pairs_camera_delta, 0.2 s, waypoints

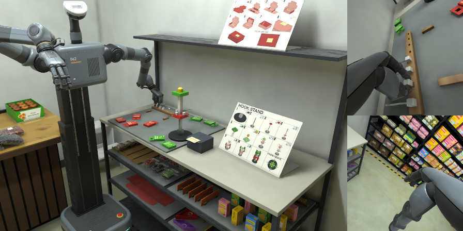R -461 -130 1177, 1 94 35, 67 25 -69, 96, tips 17 -13 122, 29 106 123, 6 107 125, -18 107 121. L -131 -91 2383, 1 94 35, -87 -16 46, 1, tips 15 -33 123, 24 -56 125, 6 -44 72, -13 -40 63. Base. Camera 806, -1 -94 -35

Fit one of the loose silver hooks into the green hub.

R: position x=+0 y=+1 z=+0 | L: position x=+1 y=-25 z=-12 rotation rx=-0.1 ry=-0.1 rz=+0.2 grip=-1 thumb thumb_x=+3 thumb_y=-15 thumb_z=-4 index index_x=-2 index_y=+17 index_z=-7 middle middle_x=+0 middle_y=+0 middle_z=-2 ring ring_x=+0 ring_y=+0 ring_z=-2 | base forward=+0 left=+0 turn_left=+0.0
